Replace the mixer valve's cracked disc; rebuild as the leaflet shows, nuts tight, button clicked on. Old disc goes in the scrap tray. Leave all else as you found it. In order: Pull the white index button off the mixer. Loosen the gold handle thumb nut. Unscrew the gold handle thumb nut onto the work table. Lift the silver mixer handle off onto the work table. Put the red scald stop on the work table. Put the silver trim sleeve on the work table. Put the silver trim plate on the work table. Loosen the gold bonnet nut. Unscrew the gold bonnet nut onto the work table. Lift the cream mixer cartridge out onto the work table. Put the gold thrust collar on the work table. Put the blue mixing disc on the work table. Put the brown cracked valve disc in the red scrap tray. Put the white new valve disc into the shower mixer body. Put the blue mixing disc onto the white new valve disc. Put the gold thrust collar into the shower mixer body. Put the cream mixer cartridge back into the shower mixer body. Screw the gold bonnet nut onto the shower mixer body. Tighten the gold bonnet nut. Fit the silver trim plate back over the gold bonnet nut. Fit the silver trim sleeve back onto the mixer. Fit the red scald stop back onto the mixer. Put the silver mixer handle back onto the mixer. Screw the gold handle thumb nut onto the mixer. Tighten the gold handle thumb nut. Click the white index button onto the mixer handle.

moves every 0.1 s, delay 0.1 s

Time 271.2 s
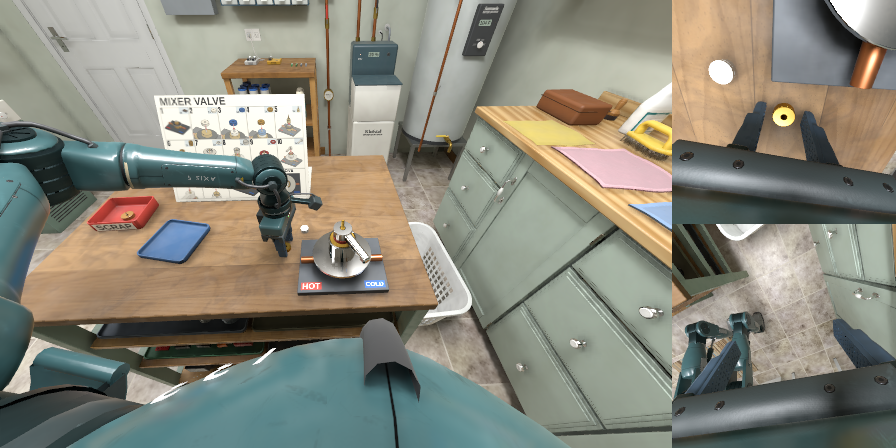C546 R622559280499600500598501482110e633523208 L470618342500600500487500401042e406540310 E510546

L500500500500500500460
L500500500500500500460
L500500500500500500460
L500500500500500500467
hold
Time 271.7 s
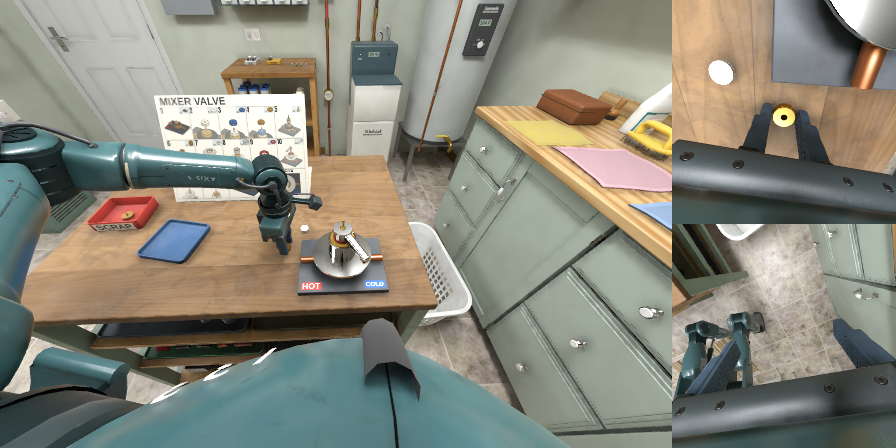C546 R622559280499600500598501482110e633523208 L470618342500600500487500401025e406540310 E510546

hold
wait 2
L500496500
L500491500500499500500
L502485499500492500500
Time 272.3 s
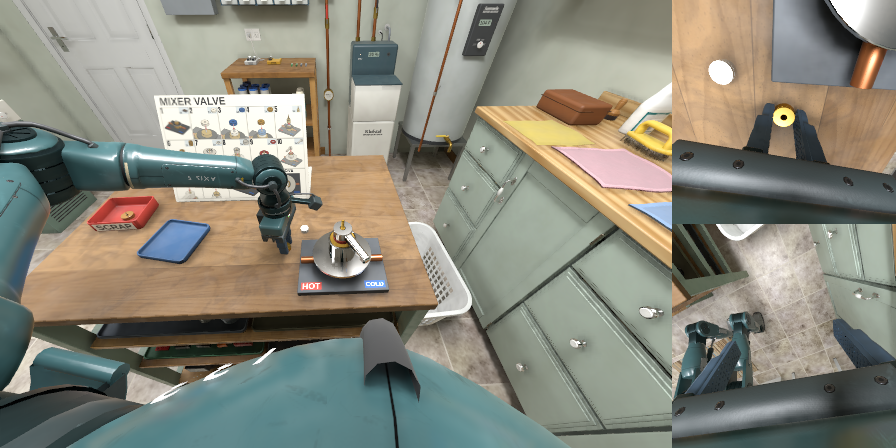C546 R622559280499600500598501482110e633523208 L470617342500600500487500401024e406540310 E510546

L505480498500485500500
L508475497500482501500
L511473496500482501500
L513472496500482500500
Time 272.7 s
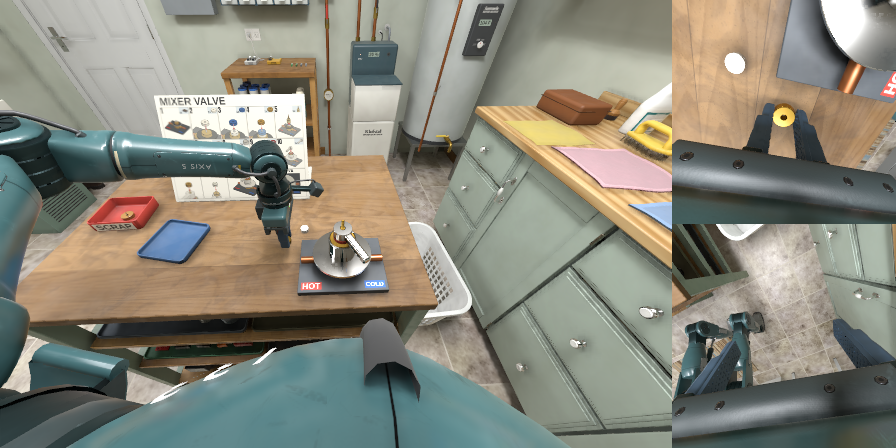C546 R622559280499600500598501482110e633523208 L472609341500600500506500400024e406536310 E510546

L514472495500481500500
L515473494500481500500e509485503
L516473494500482500500e510484503
L517474494500482500500e513485504
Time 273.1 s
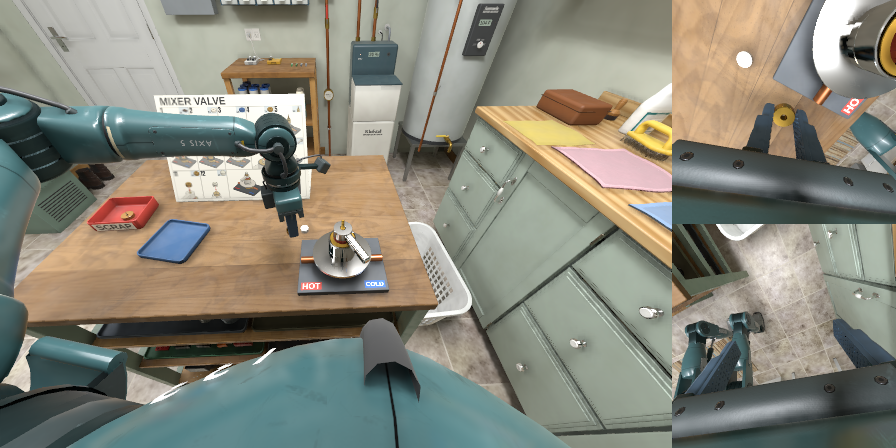C546 R622559280499600500598501482110e633523208 L478597339500600500534500406024e409530311 E510546

L518475494500482500500
L518476493500482500500
L519477492500481500500
L521479492500481500500
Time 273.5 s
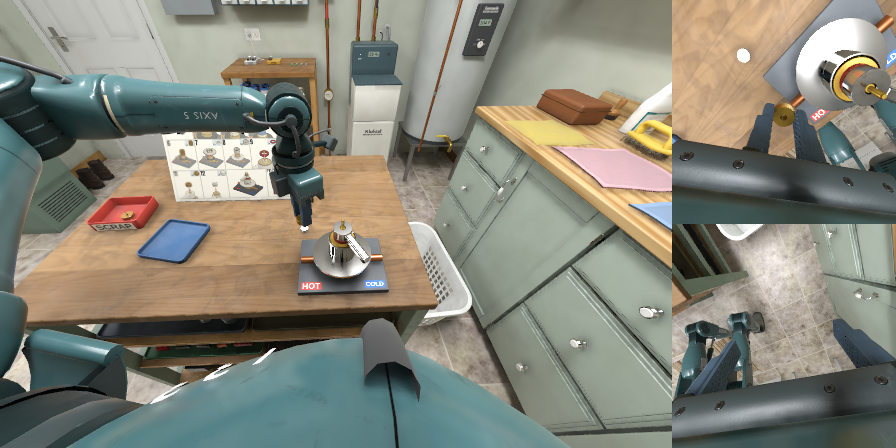C546 R622559280499600500598501482110e633523208 L486586336500600500558500418024e414524313 E510546

L523480492500482500500
L524482491500482500500
L525486491500482500500
L523491491500482500500
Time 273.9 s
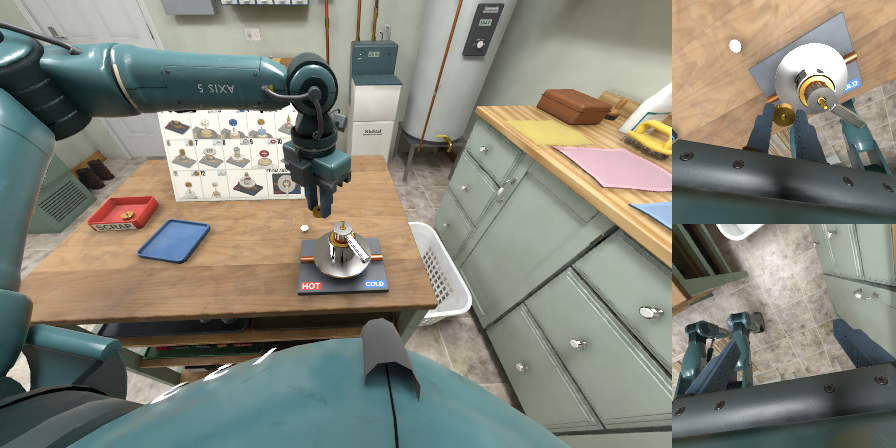C546 R622559280499600500598501482110e633523208 L496577332500600500578500438024e422519315 E510546

L521496492500482500500
L516500494500481500500
L510502496500483500500e511494500
L505501498500489500500
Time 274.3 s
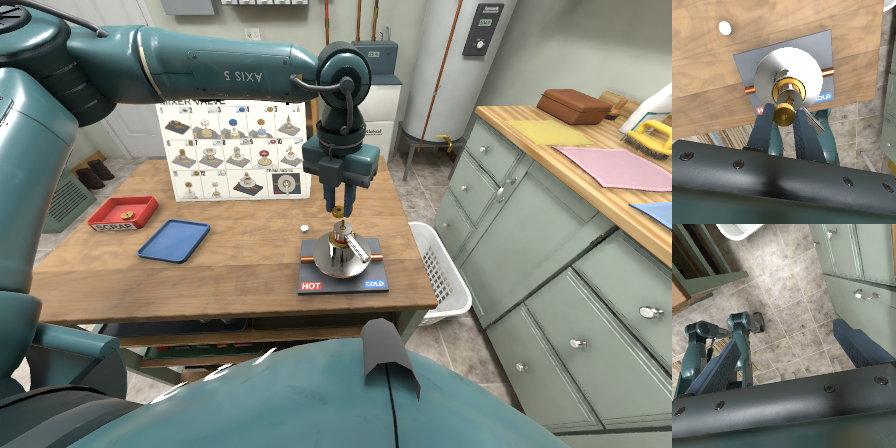C546 R622559280499600500598501482110e633523208 L505575328500600500592500462024e431516316 E510546

hold
hold
hold
L500504500
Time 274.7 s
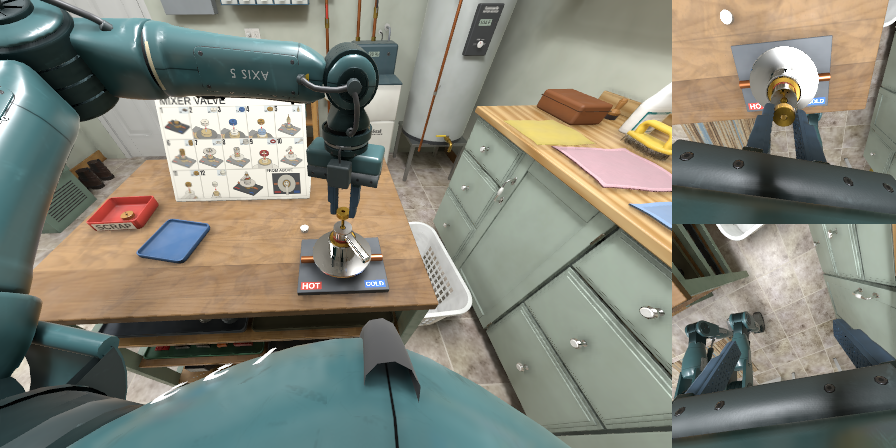C546 R622559280499600500598501482110e633523208 L506575328500600500596500471024e432514316 E510546

L500508501
L500510501
L500511500
L500511499
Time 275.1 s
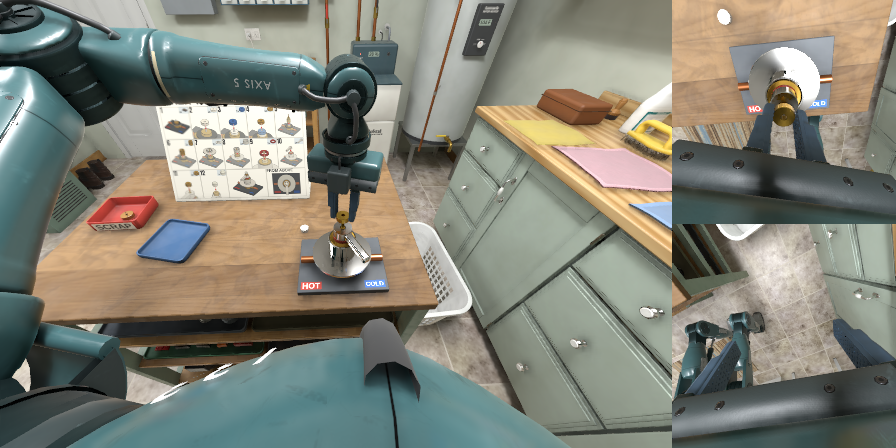C546 R622559280499600500598501482110e633523208 L506578328500600500596500471024e432516316 E510546

L500510500
L500508500
L500506500
L500503500
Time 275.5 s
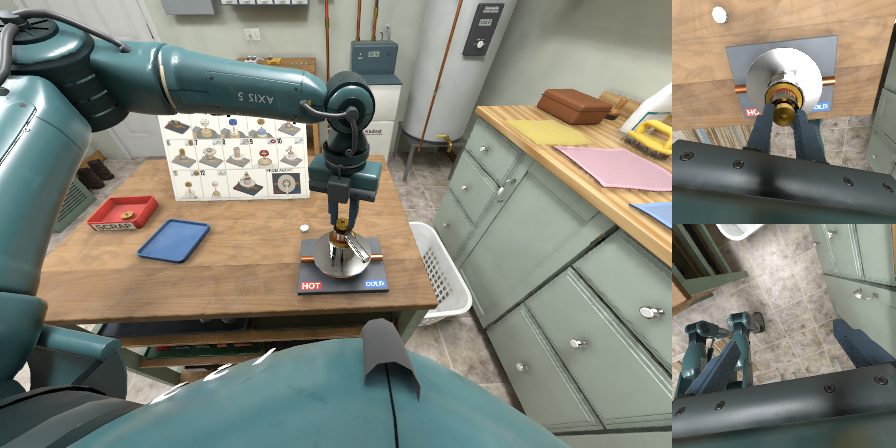C546 R622559280499600500598501482110e633523208 L506582328500600500596500471024e432518317 E510546

L500502500
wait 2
L500503500
L500504500500504500500
L500504500499523500500
L500504500499543500500
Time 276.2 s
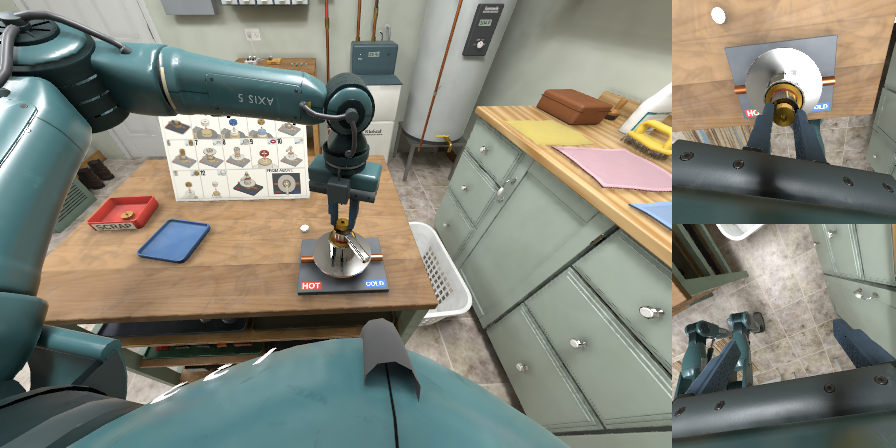C546 R622559280499600500598501482110e633523208 L506582328500600500595500469024e432518317 E510546

L500504500500553500500
L500504500500556500500e500507502
L500504500499556500500e500507502
L500504500499555500500e500508502
